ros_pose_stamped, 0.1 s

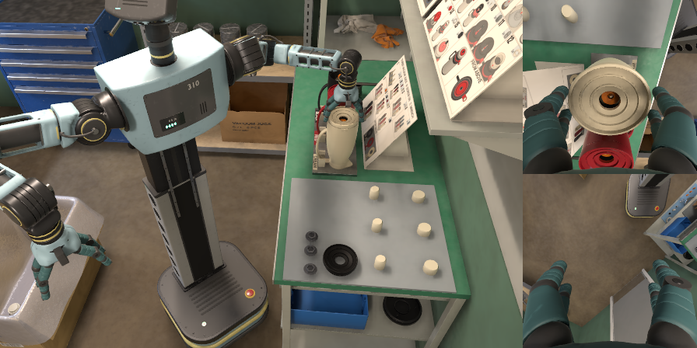R 380 -418 492, 0 0 -100, 0 100 0, 112, tips 19 -66 131, 19 66 131, -19 66 131, -19 -66 131. L 152 581 256, 0 0 -100, -63 -77 0, 112, tips 19 65 131, 19 -64 131, -19 -64 131, -19 65 131. Base. Camera 1029 -362 1284, -58 38 -72, 58 81 -4
right_pose: {position: {x: 0.3801, y: -0.4177, z: 0.4918}, orientation: {x: 0.000, y: -1.000, z: -0.001, w: 0.001}}
right_gripper: {position: 0.1117}
right_thumb: {thumb_x: 0.0186, thumb_y: -0.0659, thumb_z: 0.1312}
right_index: {index_x: 0.0186, index_y: 0.0657, index_z: 0.1312}
right_middle: {middle_x: -0.0186, middle_y: 0.0657, middle_z: 0.1312}
right_ring: {ring_x: -0.0186, ring_y: -0.0657, ring_z: 0.1312}
left_pose: {position: {x: 0.1523, y: 0.5812, z: 0.2558}, orientation: {x: -0.942, y: 0.336, z: 0.001, w: 0.001}}
left_gripper: {position: 0.1117}
left_thumb: {thumb_x: 0.0187, thumb_y: 0.0647, thumb_z: 0.1306}
left_index: {index_x: 0.0186, index_y: -0.0636, index_z: 0.1308}
left_middle: {middle_x: -0.0186, middle_y: -0.0643, middle_z: 0.1305}
left_ring: {ring_x: -0.0186, ring_y: 0.0648, ring_z: 0.1307}
base: {forward: 0.0000, left: 0.0000, turn_left: 0.000}

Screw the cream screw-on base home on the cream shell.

right_pose: {position: {x: 0.3802, y: -0.4178, z: 0.4917}, orientation: {x: 0.000, y: -1.000, z: -0.001, w: 0.001}}
left_pose: {position: {x: 0.1523, y: 0.5817, z: 0.2567}, orientation: {x: -0.997, y: 0.082, z: 0.001, w: 0.001}}
left_thumb: {thumb_x: 0.0187, thumb_y: 0.0692, thumb_z: 0.1299}
left_index: {index_x: 0.0186, index_y: -0.0691, index_z: 0.1294}
left_middle: {middle_x: -0.0186, middle_y: -0.0685, middle_z: 0.1298}
left_ring: {ring_x: -0.0186, ring_y: 0.0686, ring_z: 0.1301}
